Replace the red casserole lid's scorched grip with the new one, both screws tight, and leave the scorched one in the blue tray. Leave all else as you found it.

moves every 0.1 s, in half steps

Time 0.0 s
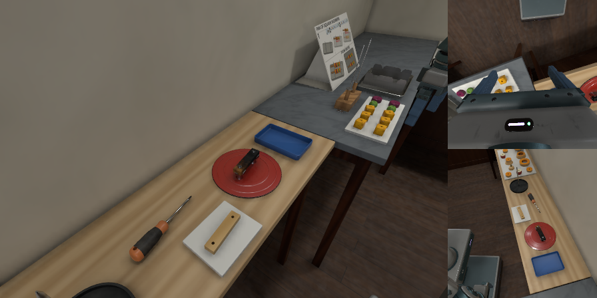C539 R628582384500600500416500445110e628488302

hold
B502500505
B508500517
B515500535
R496502502 B523501552
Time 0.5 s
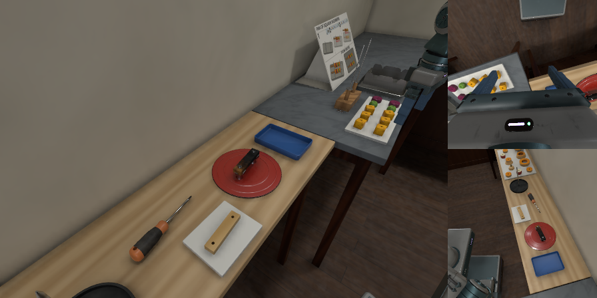C539 R621582386500600500419500442110e625488304

R496500500 B528502564
B531502570
B531502571
B530502567
B527502560
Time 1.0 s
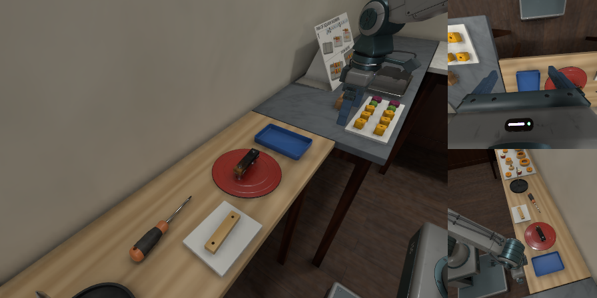C539 R578582389500600500437500422110e606488311

B522501547
B514501531
R504500500 B506500513
hold
hold
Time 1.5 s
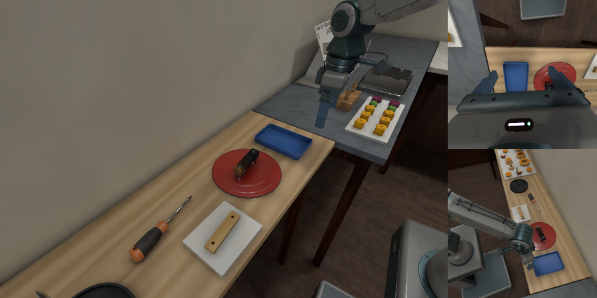C539 R566582388500600500444500417110e598488313

hold
hold
hold
R471506483500496500460
R437512464500488500460
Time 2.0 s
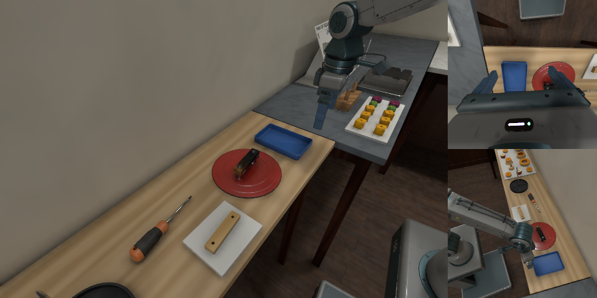C539 R563583386500600500445500417095e598488312

R406516446500472500460
R394518439500458500472
R389520435500450500500
R386522434500448500500
R385522435500448500500
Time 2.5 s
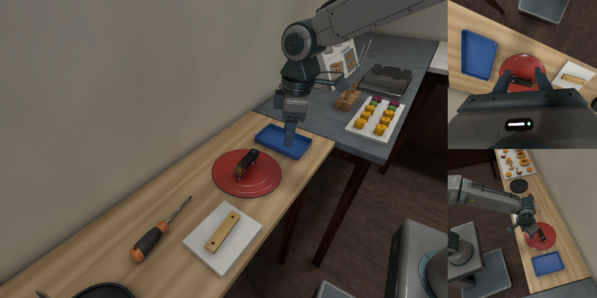C539 R534588369500600500482500402052e590489312

R385522435500448500500
R386520434501448502500
R386520432501448502500
R386520434500448500500
R385522435500448500500
